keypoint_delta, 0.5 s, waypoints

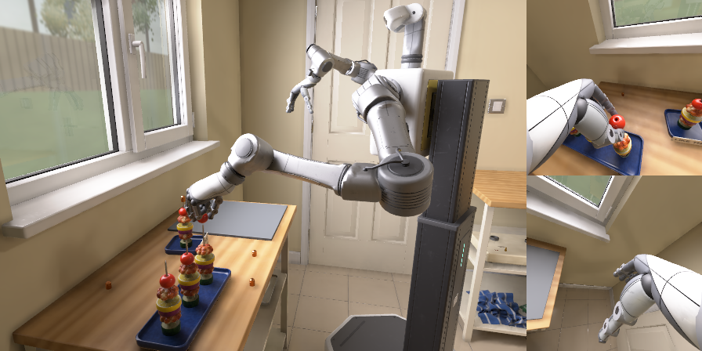R 164 107 1566, 0 100 0, -73 0 69, 104, tips 9 -10 133, 25 112 135, 7 113 135, -11 113 131. L -166 331 839, -17 91 38, 91 -1 41, 16, tips 15 -27 134, 17 -69 135, 7 -49 68, -11 -47 60. Base. Camera 536, 0 26 97, 100 1 0

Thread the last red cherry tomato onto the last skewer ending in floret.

R500500500 L500541500486500494514500507t500489497i502511497m500500500r500500500 B500500500
